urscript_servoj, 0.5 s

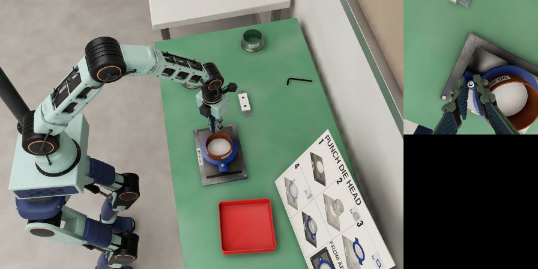R joints -6 41 10 94 -9 46 154, 548 126 67, 0 0 -100, 73 -69 0, 12. Torso joints 340. Base. Camera 561 -768 1446, -4 53 -85, 100 -5 -8
servoj([-0.1085, 0.7080, 0.1783, 1.6449, -0.1597, 0.8011, 2.6823])
rq_move(232)
set_torso([0.340])
set_base([0.000, 0.000, 0.0000])

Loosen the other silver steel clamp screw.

servoj([0.0718, 0.7473, 0.4330, 1.6394, -0.3897, 0.8470, 1.7649])
rq_move(242)
set_torso([0.339])
set_base([0.000, 0.000, 0.0001])
